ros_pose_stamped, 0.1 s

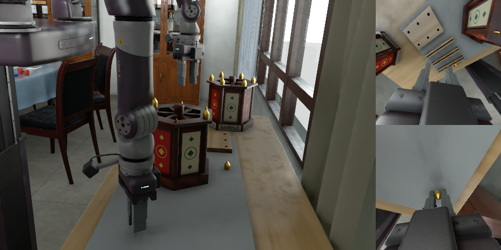R 366 -316 40, 0 0 -100, 51 -86 0, 17. L 424 219 232, -1 0 -100, -70 -71 1, 40. Base. Camera 497 -927 471, -5 94 -32, 100 7 4
right_pose: {position: {x: 0.3659, y: -0.3164, z: 0.0399}, orientation: {x: -0.964, y: -0.266, z: -0.001, w: 0.001}}
right_gripper: {position: 0.0170}
left_pose: {position: {x: 0.4237, y: 0.2186, z: 0.2320}, orientation: {x: 0.925, y: -0.379, z: -0.003, w: 0.004}}
left_gripper: {position: 0.0403}
base: {forward: 0.0000, left: 0.0000, turn_left: 0.000}

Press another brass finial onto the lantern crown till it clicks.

right_pose: {position: {x: 0.3750, y: -0.2924, z: 0.0788}, orientation: {x: -0.964, y: -0.265, z: -0.002, w: 0.000}}
right_gripper: {position: 0.0080}
left_pose: {position: {x: 0.4236, y: 0.2190, z: 0.2319}, orientation: {x: 0.925, y: -0.379, z: -0.002, w: 0.004}}
base: {forward: 0.0001, left: 0.0000, turn_left: 0.000}
